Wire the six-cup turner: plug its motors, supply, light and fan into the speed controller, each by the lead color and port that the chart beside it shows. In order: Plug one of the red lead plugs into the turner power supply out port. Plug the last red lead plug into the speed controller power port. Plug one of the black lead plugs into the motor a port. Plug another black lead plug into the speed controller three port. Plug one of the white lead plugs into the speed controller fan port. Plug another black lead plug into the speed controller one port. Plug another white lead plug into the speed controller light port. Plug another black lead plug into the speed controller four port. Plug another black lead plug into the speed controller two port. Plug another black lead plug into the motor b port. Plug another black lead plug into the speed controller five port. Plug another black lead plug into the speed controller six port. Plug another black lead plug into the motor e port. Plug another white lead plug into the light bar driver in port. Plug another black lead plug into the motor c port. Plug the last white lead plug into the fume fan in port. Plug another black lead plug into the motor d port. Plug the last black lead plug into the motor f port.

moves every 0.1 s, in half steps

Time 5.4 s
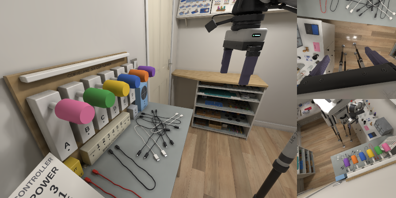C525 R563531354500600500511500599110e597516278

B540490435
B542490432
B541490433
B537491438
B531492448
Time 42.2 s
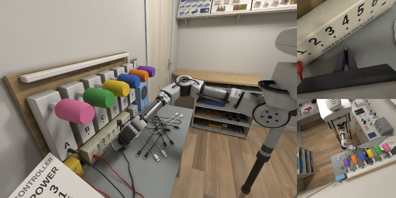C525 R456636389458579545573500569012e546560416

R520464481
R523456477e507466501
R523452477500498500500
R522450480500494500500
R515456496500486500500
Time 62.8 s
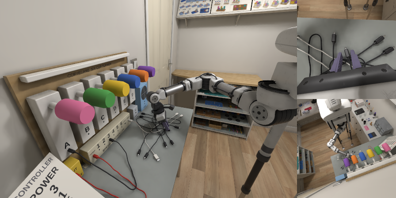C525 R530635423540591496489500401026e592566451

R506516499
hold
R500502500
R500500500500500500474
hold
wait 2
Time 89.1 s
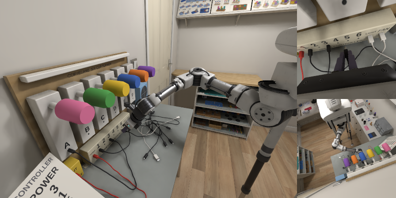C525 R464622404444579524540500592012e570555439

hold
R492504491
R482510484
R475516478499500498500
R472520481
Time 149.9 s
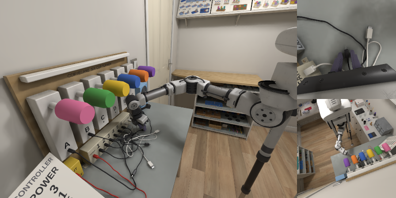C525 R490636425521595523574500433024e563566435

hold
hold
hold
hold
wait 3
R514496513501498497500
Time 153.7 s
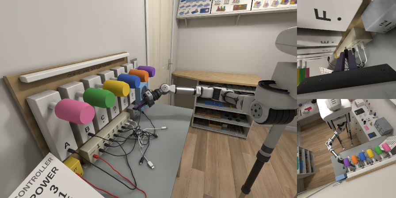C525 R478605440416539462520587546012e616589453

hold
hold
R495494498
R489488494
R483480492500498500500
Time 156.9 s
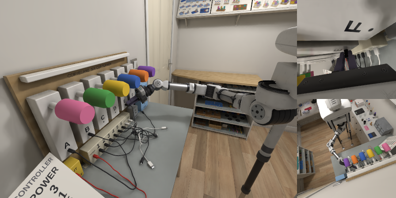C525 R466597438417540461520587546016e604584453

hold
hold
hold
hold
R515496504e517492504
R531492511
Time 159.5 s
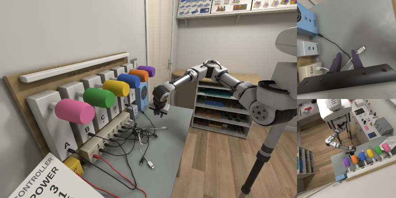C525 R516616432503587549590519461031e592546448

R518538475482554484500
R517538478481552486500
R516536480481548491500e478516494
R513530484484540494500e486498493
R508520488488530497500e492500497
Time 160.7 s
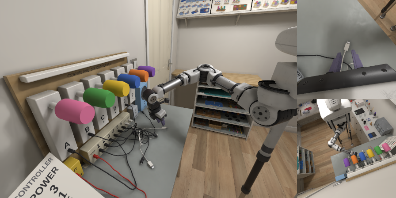C525 R520626426530592525564500423036e583552446

hold
R501506502
R504518505501500497500
R509530507503502497500
R513538510503502497500
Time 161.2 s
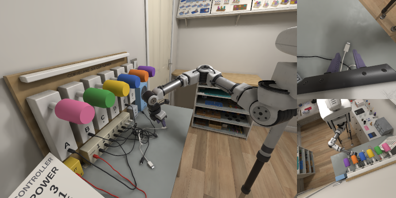C525 R520628427531592525563500423039e583553446

R513540510503502497500
R510534509
R509528507
R508520508
R506514504
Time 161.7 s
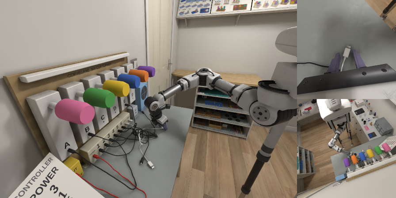C525 R523638429533591526563500422039e584558447

hold
hold
R500500500500500500461
hold
hold
hold
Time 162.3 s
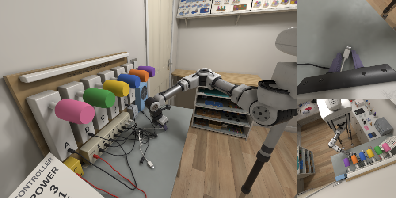C525 R524639429533591526563500422032e584558447

hold
hold
hold
hold
R503488507502490499500e504480498
R505474517502480499500
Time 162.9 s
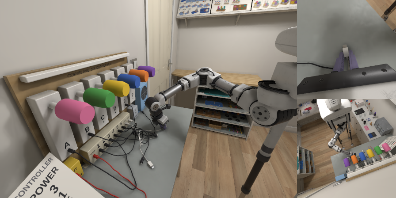C525 R524638430532591528564500424016e584557447

R509462527501466497500
R507460532503454497500
R503464538505448496500
R497470538506444498500e532468504
R493478540506444498500e534468503
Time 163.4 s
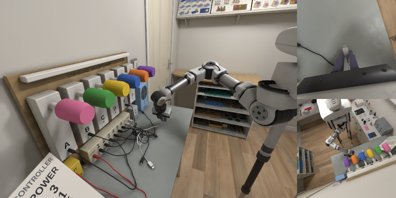C525 R525628439518589543592500461016e592549448

R491482539506444498500e537472504
R485484537504444498500e539478505
R482484538504442500500e544484507
R479486537504442500500e546484506
R476488536503444501500e544488505
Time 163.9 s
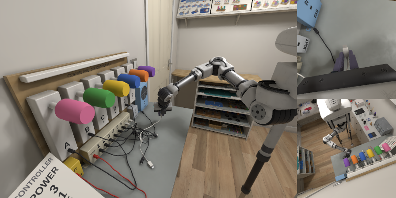C525 R521624448497587549600500507016e602543450

R471488539503444501500e549512512
R466488538503442501500e551532517
R461488541503442501500
R456488540503442501500
R449492539500442500500
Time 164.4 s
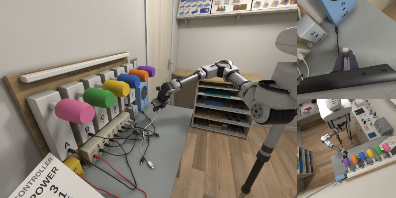C525 R510621459469586541580500560016e613547453

R445496539500444500500
R439502539499444498500e491522504
R435506536499446498500e477528503
R440508532499454498500e468532503
R452508525497466497500e466530502
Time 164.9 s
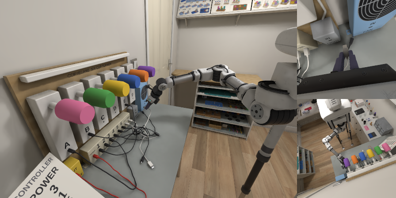C525 R494622469456587522545500589016e610555454

R473504514499480498500
hold
R500500500
hold
R499502498
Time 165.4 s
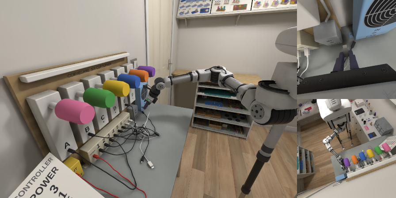C525 R492622470455587519540500592016e607557454

R494504492499500498500
R488506481498500496500
R480508469498500494500
R475510463498500494500
R474514465498500494500
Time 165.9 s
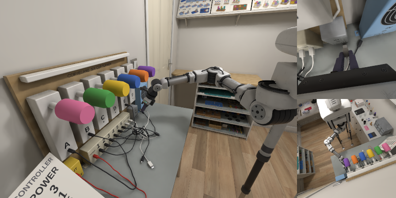C525 R488624463459589518540500592016e602557453

R475518472498500494500e464502492
R476520484e466506493
R479518496e473506494
R482514503e479512496
R483506507e483508496
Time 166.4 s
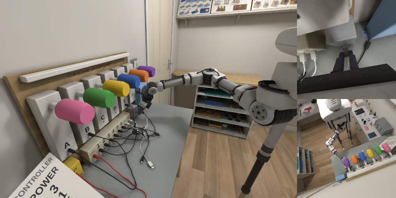C525 R482629461461590517540500592016e594559451

R483502507
R485500506
R483500507
R480500509
R478500509
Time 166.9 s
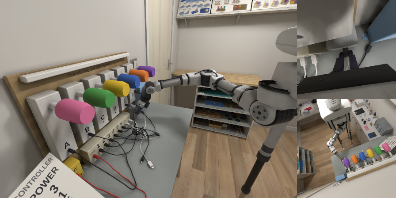C525 R479629462462591517540500592016e591560450

R482500508
hold
hold
R491502504
R500502500
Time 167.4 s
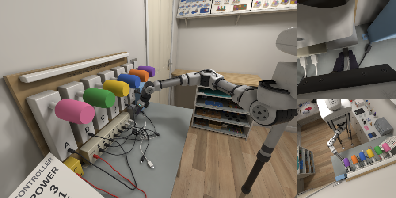C525 R479629462462591517540500592016e590561450

R502502499
hold
hold
R498500501499500498513
hold
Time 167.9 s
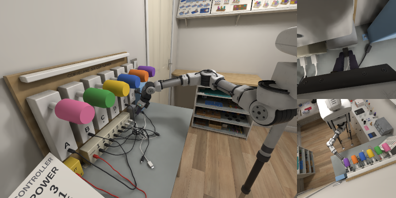C525 R479629462461590517540500592016e591561450

R498500501
hold
hold
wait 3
R504490498504500509500
R507478497508500518500
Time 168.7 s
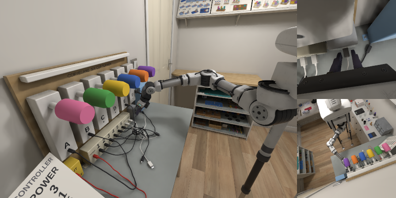C525 R479629462461590517540500592029e592560451

R519468494509496522500e556480513
R531466487509488522497e569480514
R553472477506476515500e584484514
R571482467500462504500e590494512
R575490466498452494500e579502507
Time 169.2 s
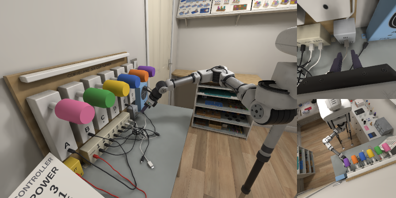C525 R490621457444581515525500597026e612556454

R566498467498446490500e561512504
R554506468498444486500e543518503
R546508470500442485500
R542508471500440485500
R543508473503440486500
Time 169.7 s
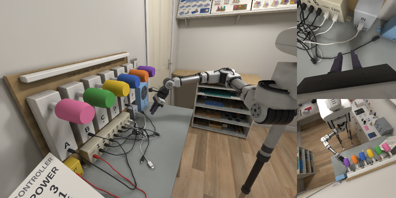C525 R505621449453587488474500597026e622561455

R543508473505442487500e496516502
R542508471505442487500e494506501
R539508470506442489500e489502500
R536508472509442490500e489502500
R531506471509442490500e480496500
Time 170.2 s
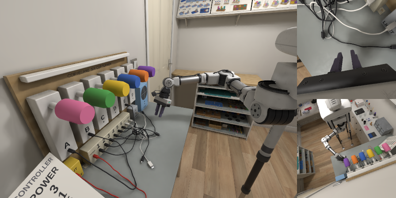C525 R515623443471592474433500574026e621564455

R524506470509442492500e476496499
R517508469510442493500e471496499
R512506467508440494500e467498499
R510506467509442496500e469496498
R510506467510442498500e471494497
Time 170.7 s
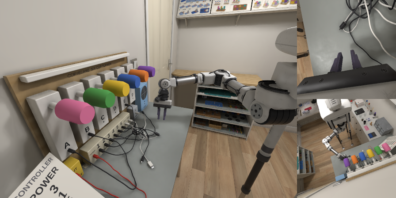C525 R520625435492596472404500528026e614563455

R513506468513442499500
R513506468511442500500
R510508467511442500500
R508508468510442502500e477496497
R504506470510442502500e479488496
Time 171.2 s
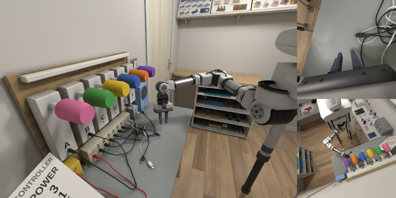C525 R523627425505598482405500470026e608562454

R499504472508442503500
R491504473505442502500
R483502475503442503500
R481502476503442503500e464496492
R479504476503440503500
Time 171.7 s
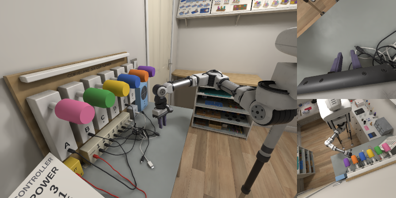C525 R521628418510599492433500425026e600562453

R476504480503440503500
R471504482502442504500
R466504486502442504500e463504490
R462506488502444504500e462500488
R466506491501452502500e467498488
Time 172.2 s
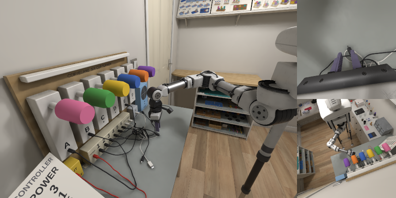C525 R513629414509600499481500402026e590563450

R473504494499464503500
R484500498499480503500
hold
hold
hold
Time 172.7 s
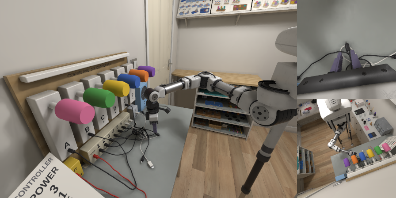C525 R509630413508600500498500400026e587563449

R502502499508504499500
R506502498519510498500
R508504494526512500500
R509504496529514501500
R509504496530516500500
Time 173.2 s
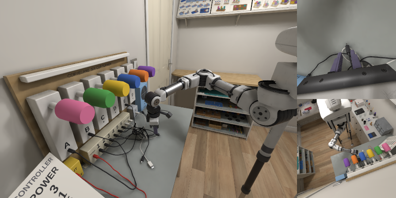C525 R511630412509598518489519402026e583559447

R508506494530516500500
R507510495523512499500
R506512498515508500500e479488487
R504514500509504501500
R502514499
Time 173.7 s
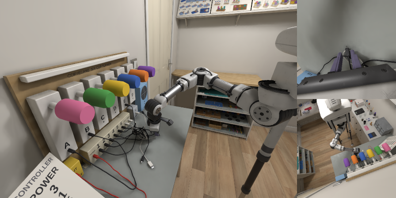C525 R512633412511594533481534408026e577556443

R499510498
hold
hold
R500500500499500498474
hold
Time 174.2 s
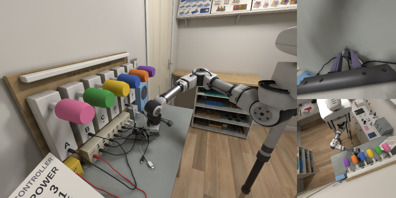C525 R512634412512594532481534408026e576557443

R500500500500500500500
hold
hold
hold
hold
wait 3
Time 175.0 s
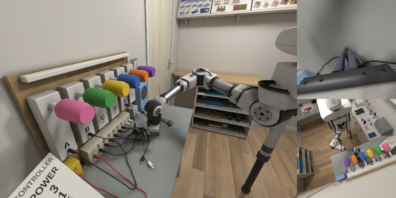C525 R512634412512594533481534408012e576557443

R501496497498508501500
R504492494497518499500
R509488490495528498500
R509486485495536498500
R508484483493544499500e500500500
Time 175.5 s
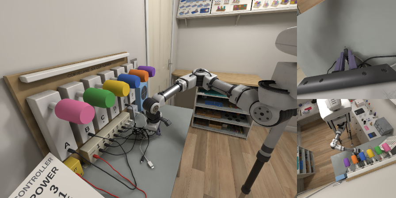C525 R514631409519595526461532414012e576557443

R507484480493548499500e494500496
R506484478493554499500e497504499
R506486478493556499500e501508502
R505488476490556498500e503506503
R504488474490556498500
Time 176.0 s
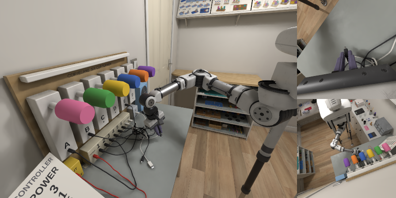C525 R515628403529596507424527441012e576558443

R501490471490558498500
R499492472491558499500
R496494471491556499500e512510508
R494494472489556500500e517506510
R493492475488556498500e520508511
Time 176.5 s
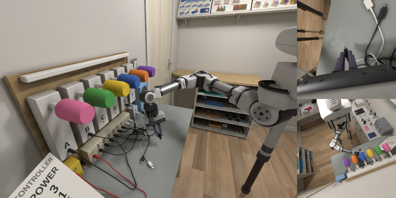C525 R515626396527595486405524480012e578561445

R492490475488556498500e520510511
R489490474489558500500e522504510
R487490475489558500500
R486490478489556500500
R485488480489556500500
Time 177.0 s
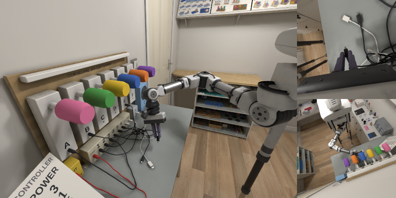C525 R511623390513592464409525532012e585563448

R482488479489556500500e529496512
R481486480490558502500
R480484483490558502500
R478484483488556503500
R476484484486556504500e530488509
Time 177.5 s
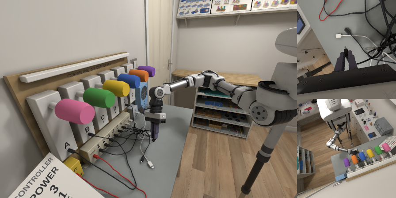C525 R506619384490588454436529571012e592562451

R473484488487556506500
R470482491489556505500
R466482493487556506500
R459480496485556506500e513468499
R454480500485556506500
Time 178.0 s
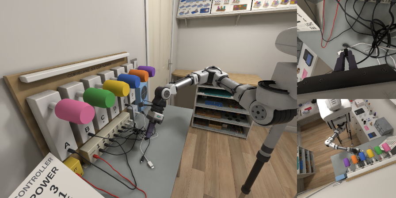C525 R496614383462582456477537590012e597556451

R450478504483554507500
R446480506482554510500
R439478511480552513500
R435478515478552514500e484468487
R426476521474548515500e478484490
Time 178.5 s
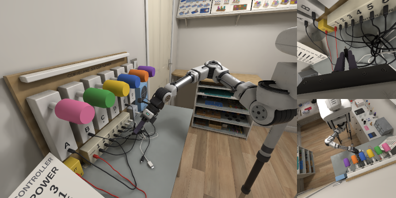C525 R483609385439571466512551585012e594548449

R420478526471546519500e478520499
R416480534468542522500e482570510
R416484538467536525500e483606512
R426488536471526523500e486614508
R443492529478518520500e489596505
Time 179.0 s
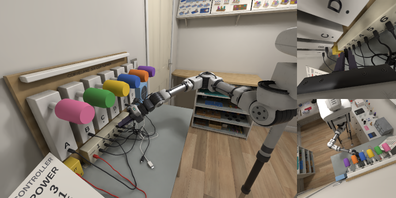C525 R460604393416547473525577559012e589564450

R468494518488512512500
hold
R497498503
hold
R497500499
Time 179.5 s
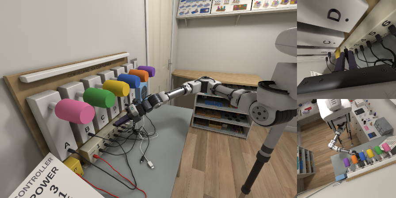C525 R457604395413543475524580555012e588572450

R494494496
R488486492500498500500
R482480488499496498500
R478476483
R476476484499498498500
